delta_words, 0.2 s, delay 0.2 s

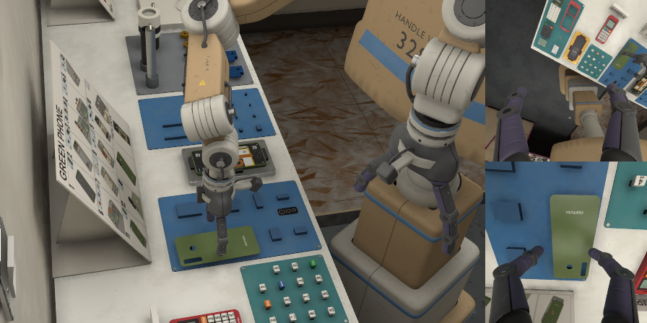R 8 1060 893, -1 100 0, 24 0 -97, 73, tips 0 -45 146, 0 44 146. L 259 679 619, 0 100 0, -69 0 72, 126, tips 0 75 146, 0 -74 147. Base. Camera 1096, 4 69 72, 100 -6 0

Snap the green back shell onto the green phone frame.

R right 1 up 3 tipaway 0 close 1t500500500i500500500 L right 0 B500500500
